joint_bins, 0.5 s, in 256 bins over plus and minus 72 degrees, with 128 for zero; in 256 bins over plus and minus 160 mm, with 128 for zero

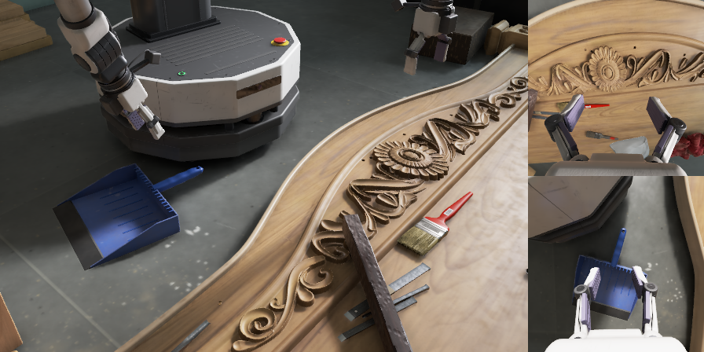R joints 98 37 122 129 -13 -91, 281 -310 216, -9 38 -92, 97 22 0, 52. L joints 109 0 91 0 -18 0, 563 248 291, 0 0 -100, 0 100 0, 96. Torso joints 191. Camera 1189 -720 777, -63 51 -58, 63 78 -1

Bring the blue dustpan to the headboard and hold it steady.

120 125 134 152 105 130 139 128 128 128 128 128 128 255 128
